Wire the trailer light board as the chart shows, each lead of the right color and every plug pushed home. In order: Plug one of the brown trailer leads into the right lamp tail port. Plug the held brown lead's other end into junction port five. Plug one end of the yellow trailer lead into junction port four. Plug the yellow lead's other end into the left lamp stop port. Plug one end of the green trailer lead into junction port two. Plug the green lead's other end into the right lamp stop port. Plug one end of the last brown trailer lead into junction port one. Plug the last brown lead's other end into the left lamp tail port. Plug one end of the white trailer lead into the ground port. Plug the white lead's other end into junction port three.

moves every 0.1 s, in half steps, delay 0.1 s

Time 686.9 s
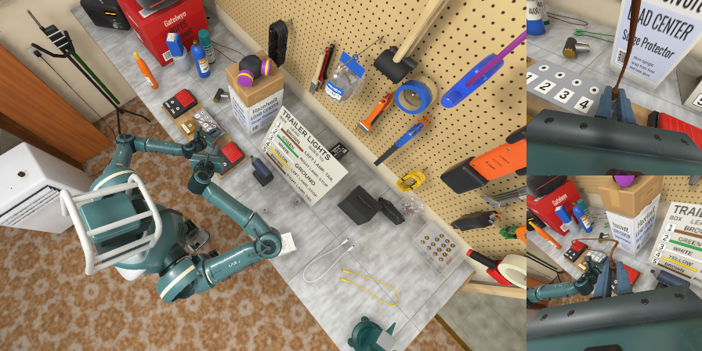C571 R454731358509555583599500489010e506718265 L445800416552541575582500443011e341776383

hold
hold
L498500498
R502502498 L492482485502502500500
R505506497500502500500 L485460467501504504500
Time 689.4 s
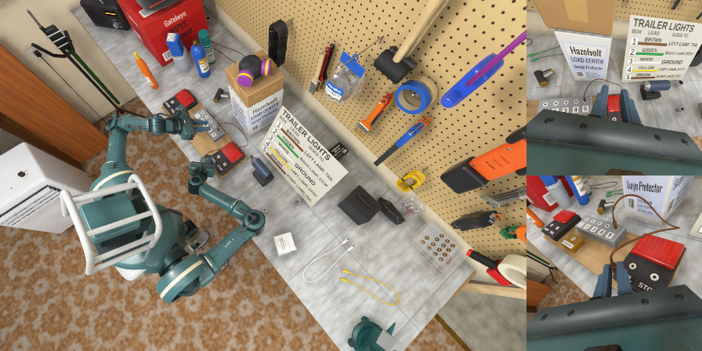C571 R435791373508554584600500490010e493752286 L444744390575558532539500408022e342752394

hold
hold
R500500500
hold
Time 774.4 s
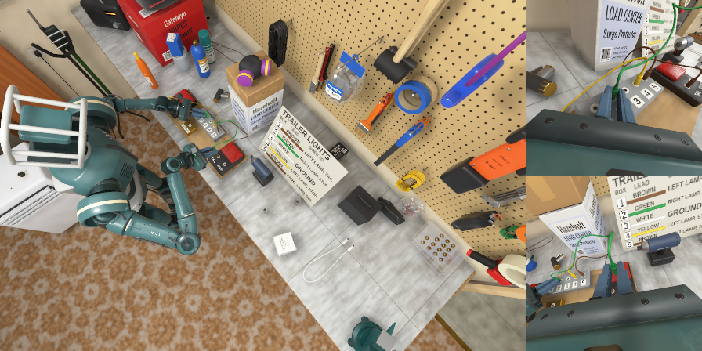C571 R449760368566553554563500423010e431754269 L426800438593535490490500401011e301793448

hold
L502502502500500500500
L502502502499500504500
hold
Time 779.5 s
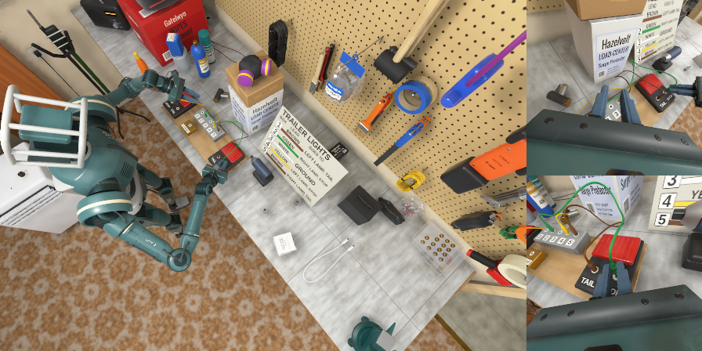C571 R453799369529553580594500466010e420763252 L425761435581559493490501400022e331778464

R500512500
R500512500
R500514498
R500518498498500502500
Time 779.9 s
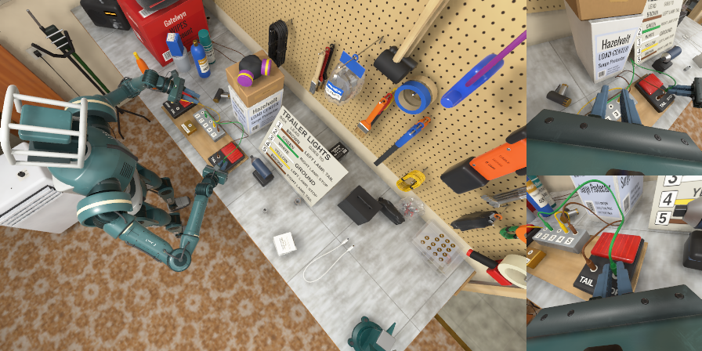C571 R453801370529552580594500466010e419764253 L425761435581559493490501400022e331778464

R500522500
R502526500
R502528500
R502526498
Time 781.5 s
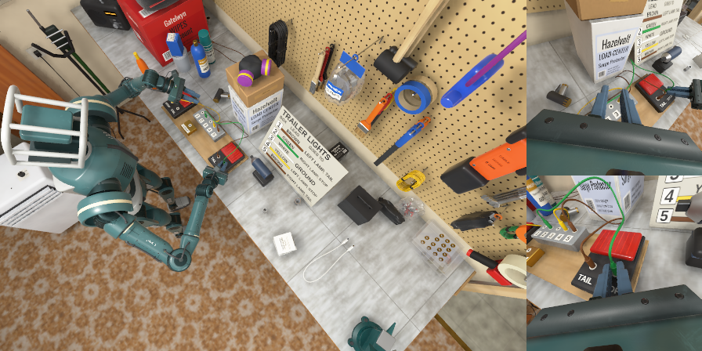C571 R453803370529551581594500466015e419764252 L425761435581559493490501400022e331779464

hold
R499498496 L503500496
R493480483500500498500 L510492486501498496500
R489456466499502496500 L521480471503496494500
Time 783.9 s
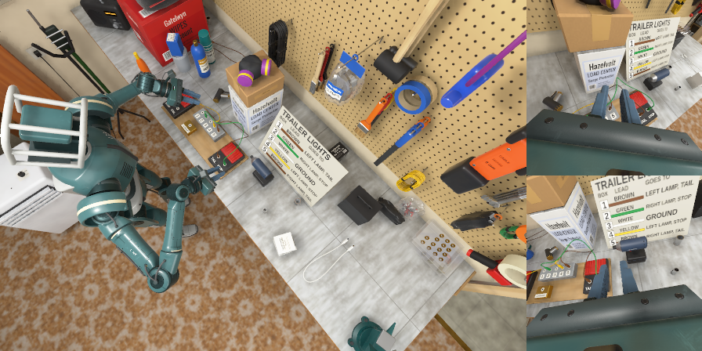C571 R459753341558558557570500429021e414742238 L432741421583556504504500400022e358765462

L501500494
L499500494500498502500
hold
L500500500
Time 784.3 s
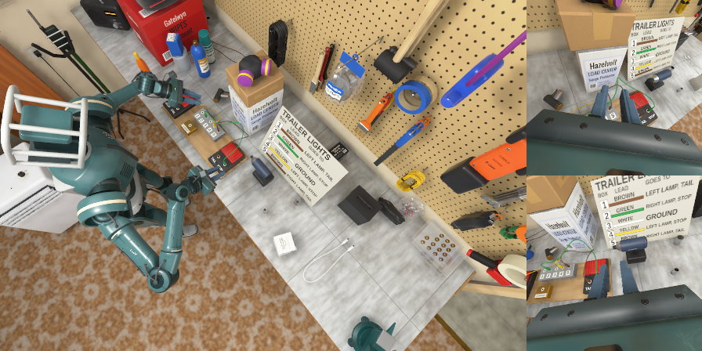C571 R459753341558558557570500429021e414742238 L433742420581558507508500400022e360763462

hold
B500500499
B502502492
B506504479
B510507465
B514509451
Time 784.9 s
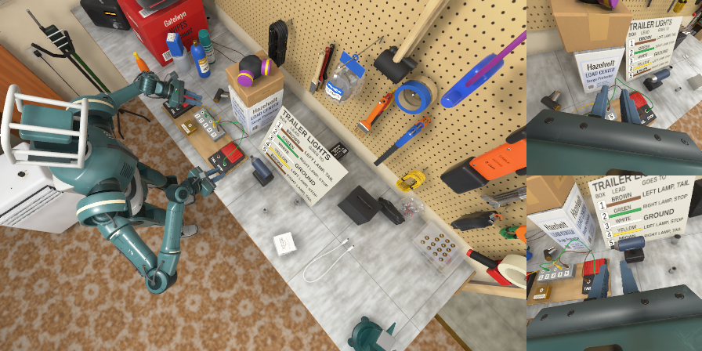C571 R459752338560558555568500427021e412742237 L435742418582557504505500400022e364763462

B517511441
B518512434
B519513430
B520513428
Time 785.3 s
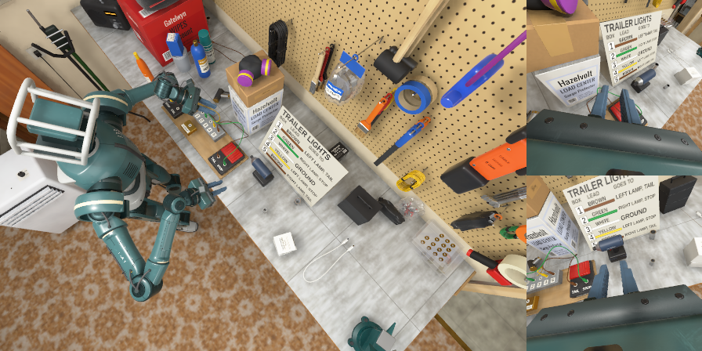C571 R462753322568558544554500416021e398742230 L452742405581558490488500401022e389763460

B520513431
B518512438
B515510446
B511508457
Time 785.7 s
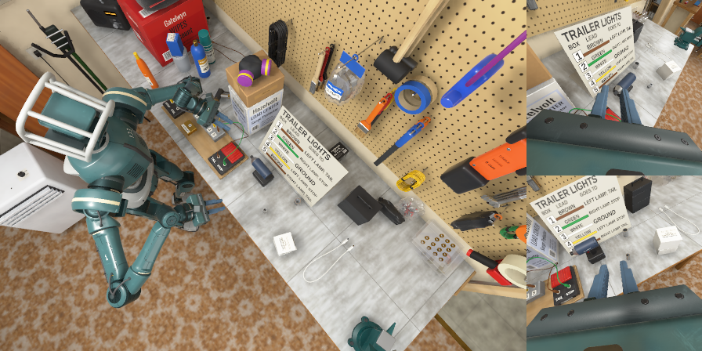C571 R462753303576558529536500407021e380742226 L470742386577558474467500405022e419763453

B507505471
B504502486
hold
hold
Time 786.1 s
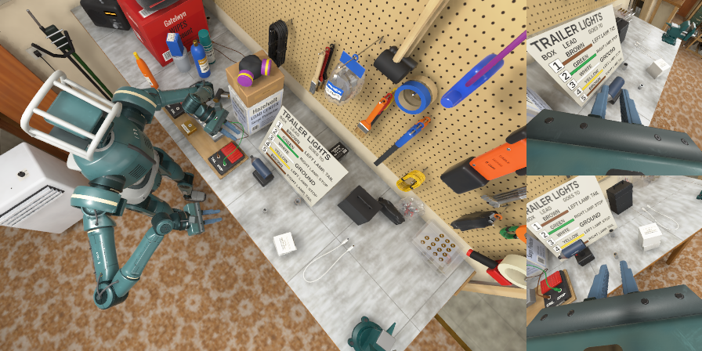C571 R460753294578558522527500404021e371742225 L476742376574558466459500409022e432763447

hold
hold
hold
L502476514504488501508e513460506
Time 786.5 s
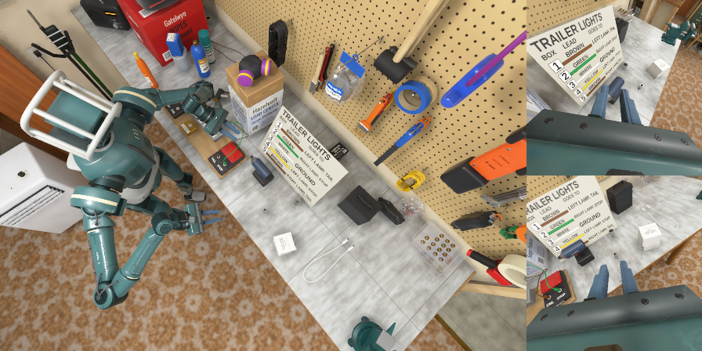C571 R460753294578558522527500404021e371742225 L475742376574558466459500409022e432763447

L501450533506474503500e522418512
L500428547508466503500e522392514
L502414559509464506500e514380514
L503406567509464506500e499372520
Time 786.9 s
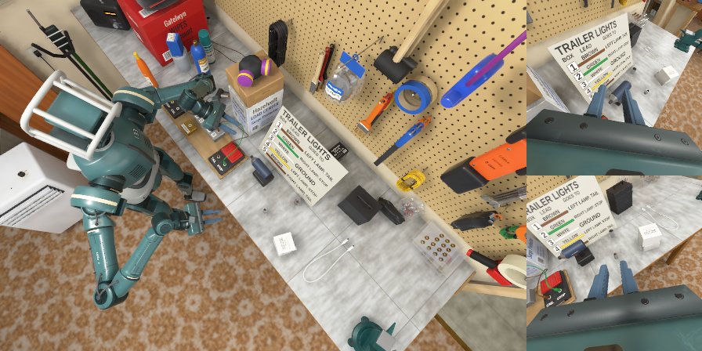C571 R460752294578558522527500404021e371741225 L476732382578560481474503404030e435748449

L502406573508464503500e479374531
L503412584508466503500e459382540
L503416594507466505500e446394544
L501426604505468505500e438414543
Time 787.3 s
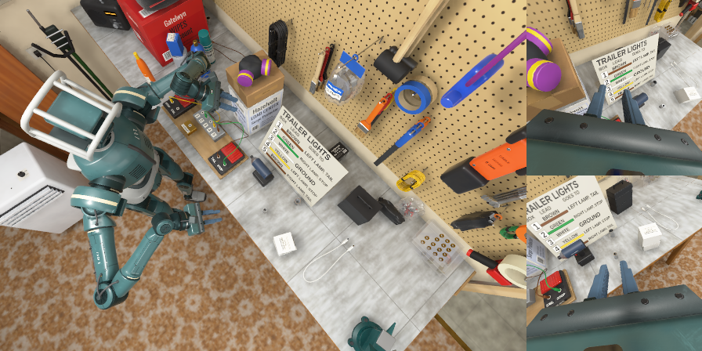C571 R460753294578558522527500404021e371742225 L476712398578563506500510400030e431721456

L502440612506468503500e436438542
L505456620506468503500e438460543
L504474624506468503500e445476540
L504492626505468505500e451494539
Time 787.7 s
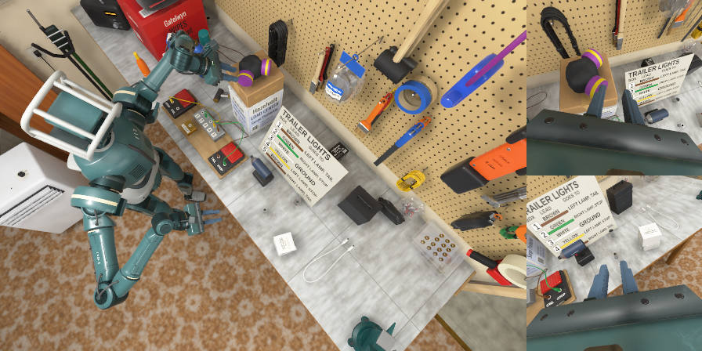C571 R460753294578558522527500404021e371742225 L476699422571565527524514404030e418707465

L504506626505468505500e458506536
L502520624506468503500e464520535
L503532620504470503500e470532534
L501542616503470505500e475538530
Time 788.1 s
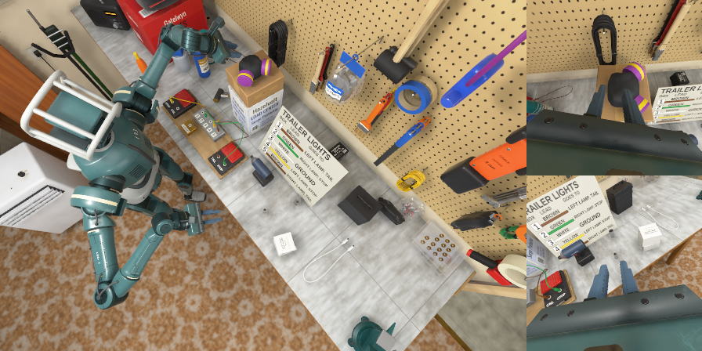C571 R460753294578558522527500404021e371742225 L477700449560566545546518413030e408708473

L502552614503470505500e475540528
L500560609504470503500e473538526
L499564605502470502500
L498570601502472502500
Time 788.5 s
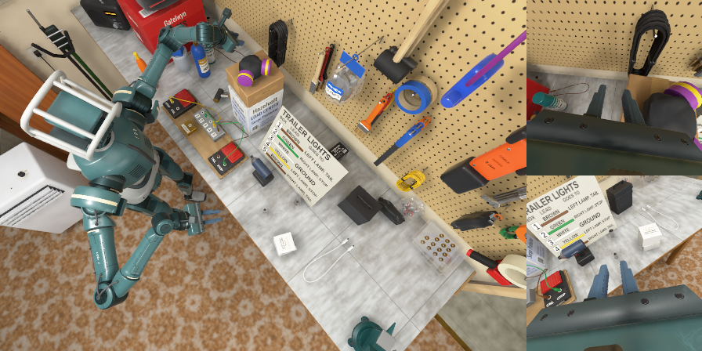C571 R460753294578558522527500404021e371742225 L477711474546566559563522426030e402716480

L499574595502472502500
L497578591500472502500
L498584589500474502500
L496588585500474500500
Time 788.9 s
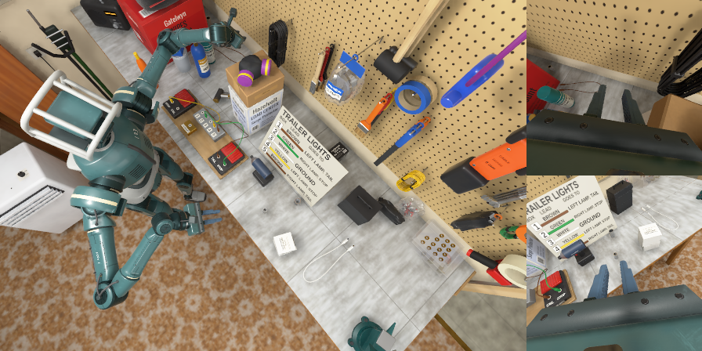C571 R460753294578558522527500404021e371742225 L477727496531567567578523441030e398724483

L495590578500476498500
L494594574499478496500
L495598570499478496500
L494600564499480494500
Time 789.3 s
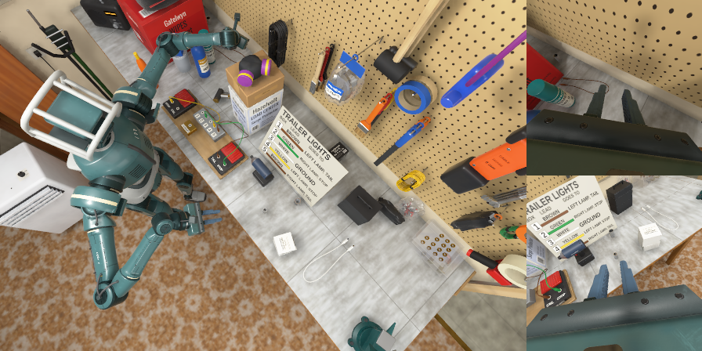C571 R460753294578558522527500404021e371742225 L476747514518567572588522457030e394730485

L495604558497482491500
L493608554498484489500
L492610547500486488500
L492612539501490484500
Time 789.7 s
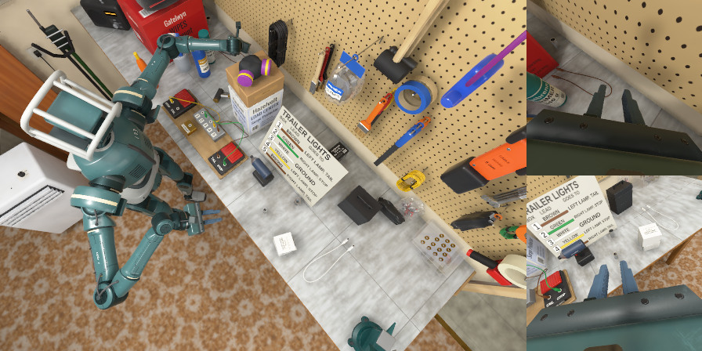C571 R460753294578558522527500404021e371742225 L475770527511567574594517471030e393733486

L493612531501494482500
L492600523501496482500
L496580513503500484500
L500556510504502488500
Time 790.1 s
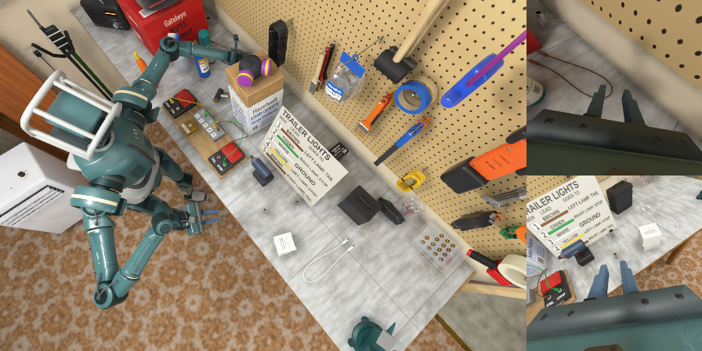C571 R460753294578558522527500404021e371742225 L473793535514564576597505477030e394737486

L502538511501502494500
L501520506
L500506502500500498500
hold
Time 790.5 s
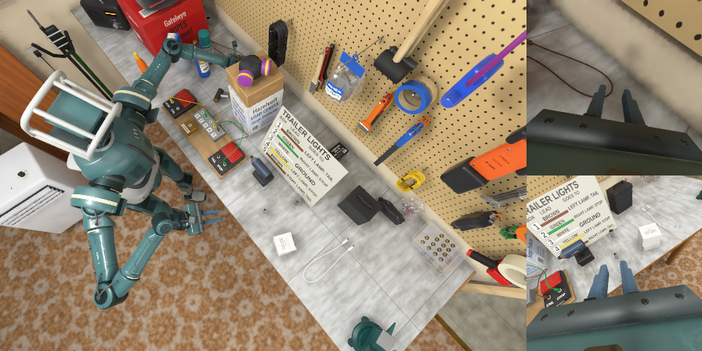C571 R460753294578558522527500404021e371742225 L473802538518562576597500477030e395738485

hold
L507506507500500502500e515496496
L511514518499498504500e530498489
L516516525499496504500
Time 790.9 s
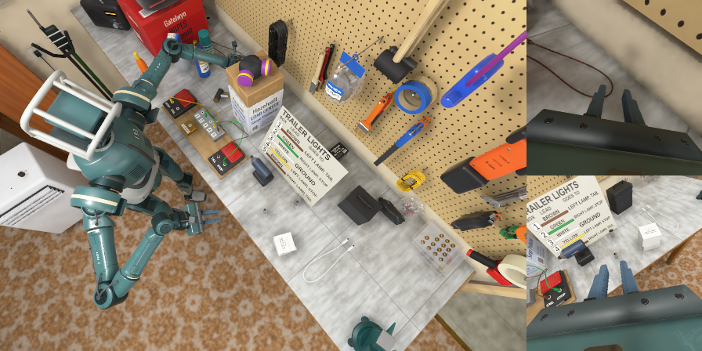C571 R460753294578558522527500404021e371742225 L473803538518562577597500477030e396738485

L516520527499496504500
L514522529
L509520530502498502500
L501516533502498502500
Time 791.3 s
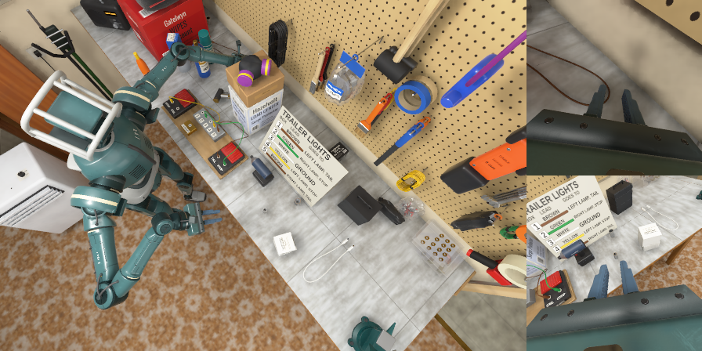C571 R460753294578558522527500404021e371742225 L477808544515562577598502479030e405740481

L491514533
L490516527499504496500
L491520519499508494500
L494522509501506496500
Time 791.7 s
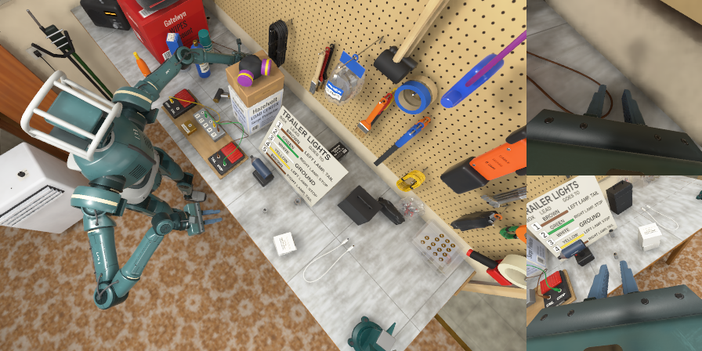C571 R460753294578558522527500404021e371742225 L476812550515562577598502479030e407743479

L500522502
L502518498
L500512500
L498510500
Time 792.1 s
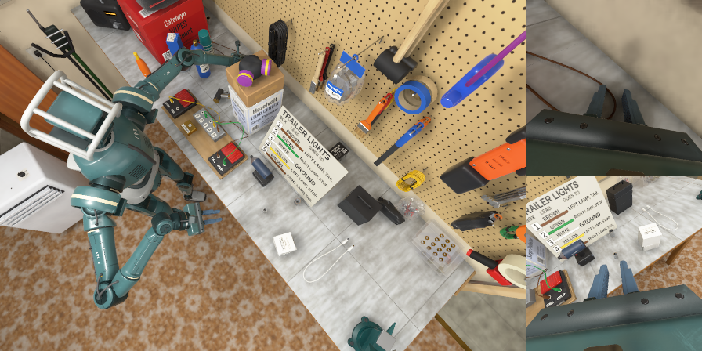C571 R460753294578558522527500404021e371742225 L475816552518562577597501476030e408745478

L498512500
hold
hold
L500508500498500502470
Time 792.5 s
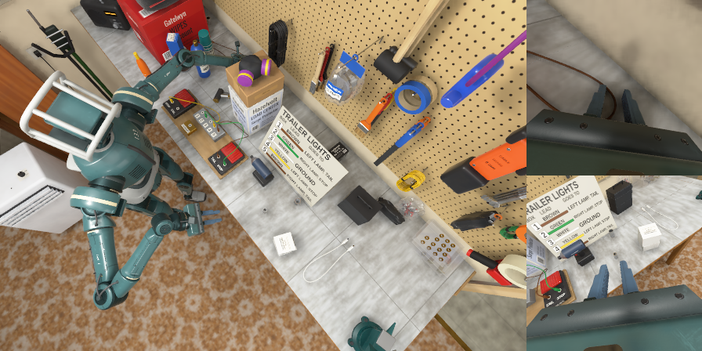C571 R459753293578558522527500404021e371742225 L475816552519561577597500477030e408745478

L498504500
L498502502
hold
hold
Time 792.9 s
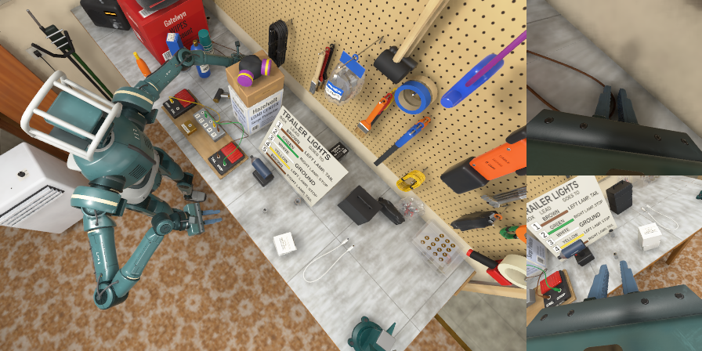C571 R460753294578558522527500404021e371742225 L476816551519561577597499476014e408745479

hold
L498502502
hold
hold
R500500500500500500518 L498482502502498500500
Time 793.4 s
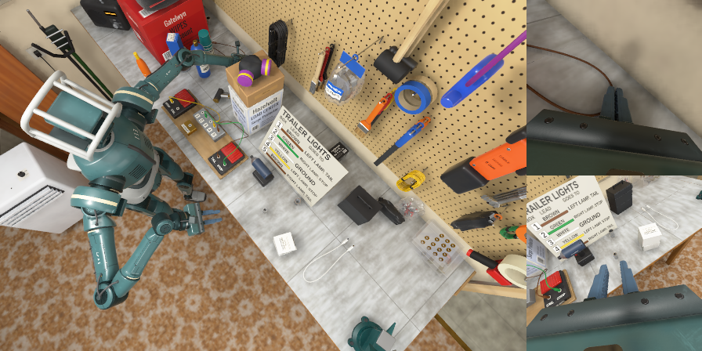C571 R460753294578558522527500404021e371742225 L476816552519562576597500476003e408745479

L497458504504496501500
L502434502508492499500
L504420501511490498500
L504406499513488496500
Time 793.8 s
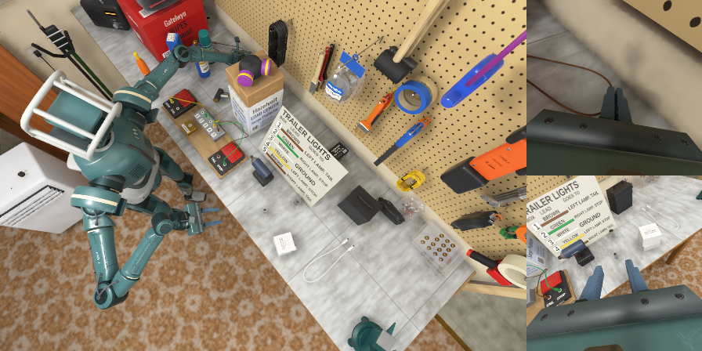C571 R460753294578558522527500404039e371742225 L475806552515558580598501481003e405742480

L503394496517486497500
L502386490517486497500
L503382484516486499500e491472505
L502380478514488498500e496472501
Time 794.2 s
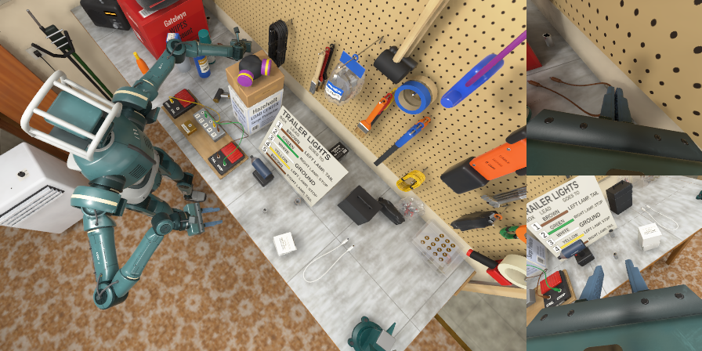C571 R460753294578558522527500404039e371742225 L476782550508549587600500490003e401737483

L501380470512490498500
L500382462510494500500
L500386451508496499500
L499392443504500501500
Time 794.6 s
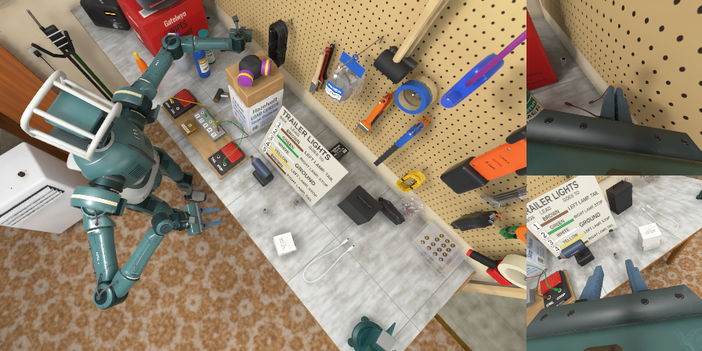C571 R460753294578558522527500404039e371742225 L476756543504542591600500496003e399731484

L499396435502506500500
L496400428502510500500
L492402424502512502500
L491404421501516504500
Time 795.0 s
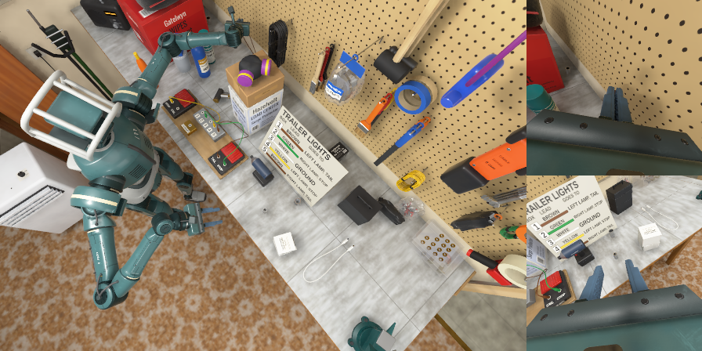C571 R460753294578558522527500404039e371742225 L474733528509541591600500491003e397729484

L489406419503520505500
L485408417507524505500
L481410416511528508500e492482501
L479410419515532509500e490478500
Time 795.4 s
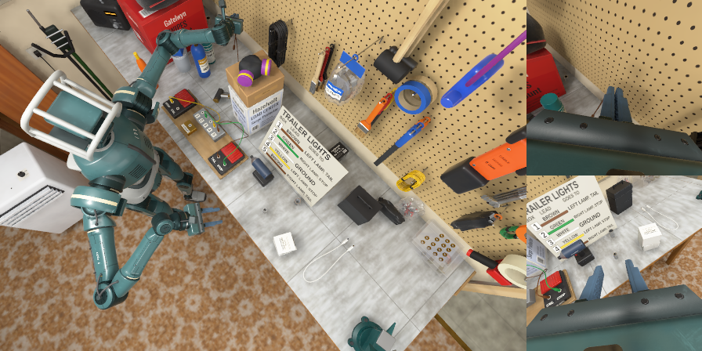C571 R460753294578558522527500404039e371742225 L471713510522538590597504475003e396726484

R500500502 L477408419519534507500e492484501
R500502502 L475410419523536508500
R500504502500498500500 L473412421527538507500
R497506504500498502500 L471414418528540505500
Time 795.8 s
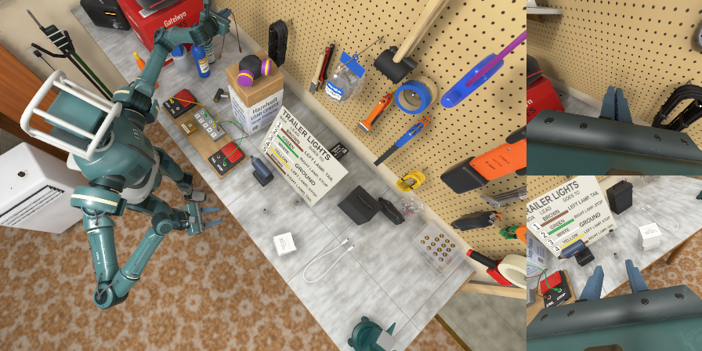C571 R460753294578558522527500404039e371742225 L465693493544526586586514452003e394722485

R497508506500496502500 L469418416528540503500
R496510510500496502500 L472424412526538500500
R496514510499496504500 L474430409523538498500
R496516512501494504500 L477440403515538496500e502466490
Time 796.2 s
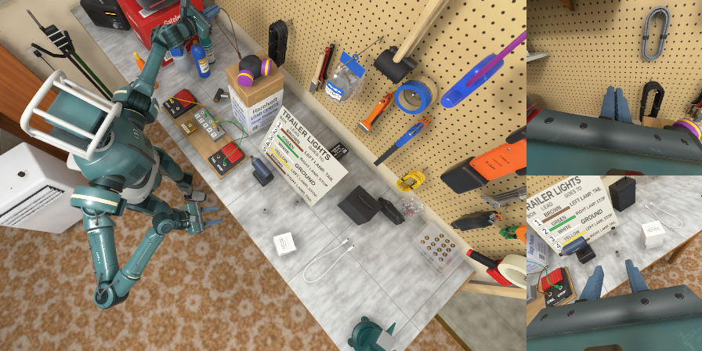C571 R459755296577559524529501404039e371742225 L459676474567511573569527433003e393719484

R496518512501492504500 L480448399509536497500
R494520513499492504500 L485458392502536498500
R495520515499492504500 L492468385494536501500
R495522515499490504500 L497480382487532504500
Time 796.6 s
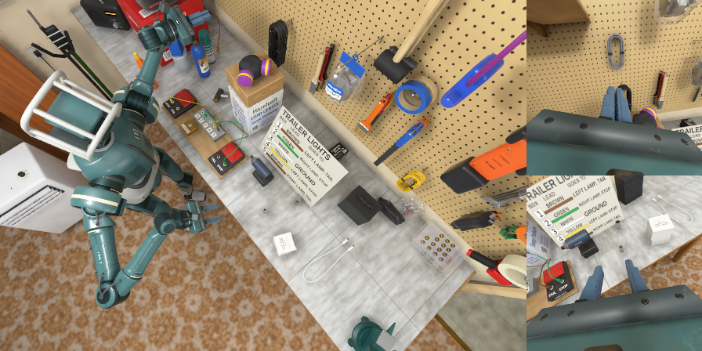C571 R458759299573562528535502406039e372743226 L455665451585506552548529418003e395710481

R493524515499490504500 L502488377482530509500e528436456
R493526515500490502500 L507498373480528513500e528438450
R493526515502488502500 L509506374477526515500e533444445
R495528515500488502500 L514514375477522516500e532448442
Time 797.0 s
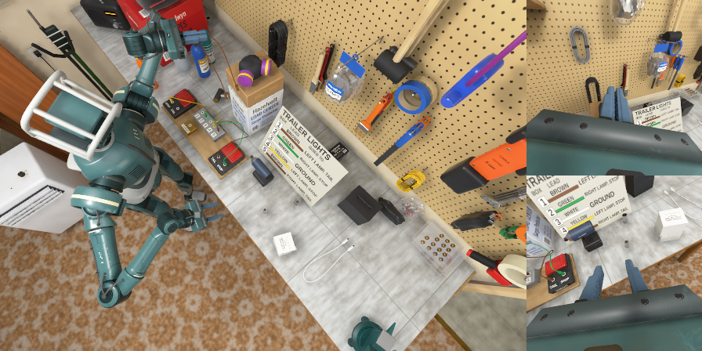C571 R457763302570563533541502409039e372745226 L455663428593516533529521407003e401697471

R495528515500488502500 L518520375477520518500e524448441
R496528513500488502500 L522528380479516519500e526458437
R498530512500488502500 L523534384483514517500e524464439
R500530514500488500500 L528542391485510516500e522468441
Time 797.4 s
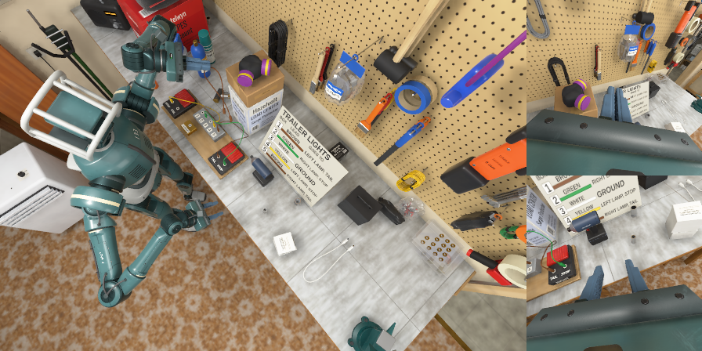C571 R455771305565565540550503414039e372747226 L459668397593535514512507401003e408686458

R500528512500488498500 L529544399487508516500e526478439
R498530512502488498500 L530550406491506515500e534490439
R500528510502488498500 L533554410494504511500
R502528511500488498500 L534560418497504508500
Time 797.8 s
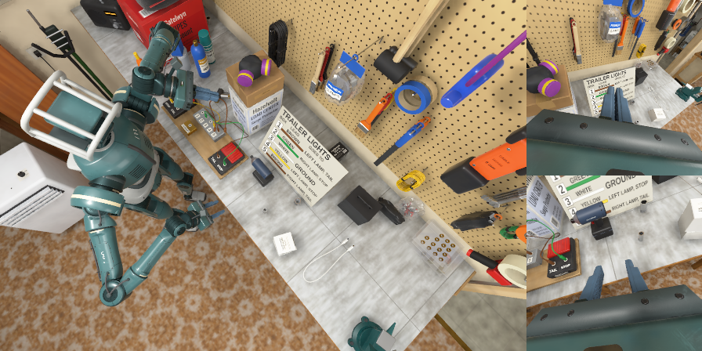C571 R455777308561564547558504419039e372749226 L466679375588546506507500400003e414681444

R502526512501490496500 L534564427499502508500
R500526512503490496500 L535568433499502506500
R502526512503490496500 L533572434501502506500
R502524512503492496500 L532576440501502506500
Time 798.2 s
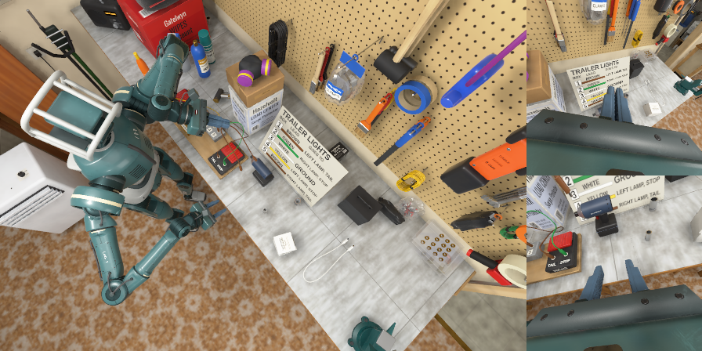C571 R456783310559562552565503424039e371751227 L473693359586551504506499400003e422683431

R502522512501492494500 L529578444501500506500
R502522512501492494500 L527582450501502504500e527522458
R502520512503492496500 L524584453499502506500e524526463
R502518512503492496500 L523584459499502506500e526530468
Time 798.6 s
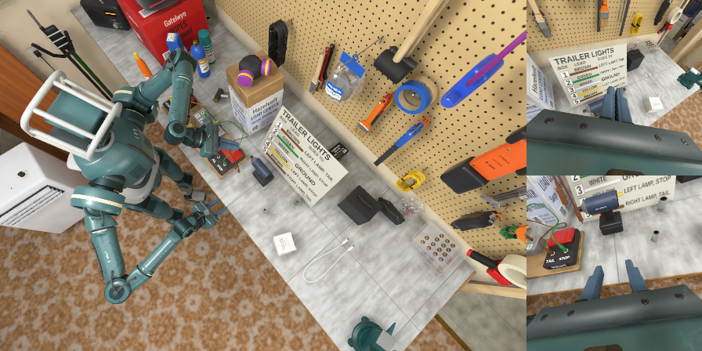C571 R456788313558559557569501428039e372754228 L480711347583555504505500400003e429687420

R500516512503494496500 L520584463501502506500
R500514510503494496500 L515578468501504506500
R501514508503494496500 L513574472499504506500
R501510508503496496500 L510568477499502506500
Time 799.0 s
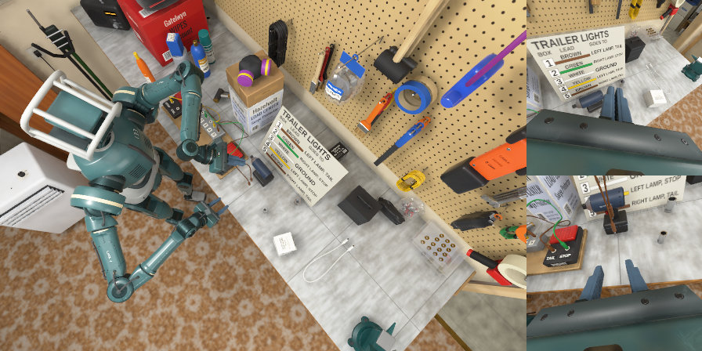C571 R456791316556556561573501432039e373756229 L484729339581559503503500400003e434694413

R501508506 L507560483499502504500
R499506504500498498500 L504548488499502504500
R499504504 L503536494
L500520498
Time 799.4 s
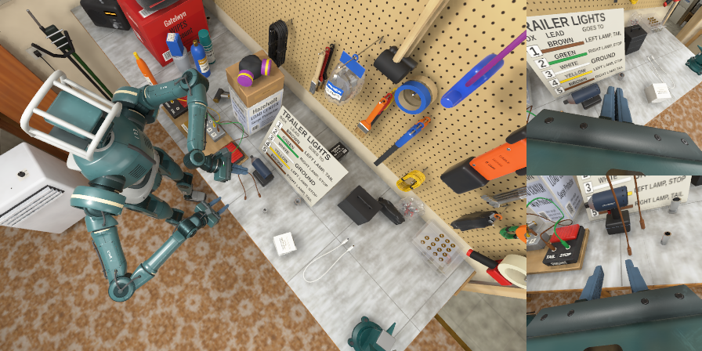C571 R456793317556555562574500433039e373757229 L486741335579562502502500400003e438701410

hold
L500500500
hold
hold
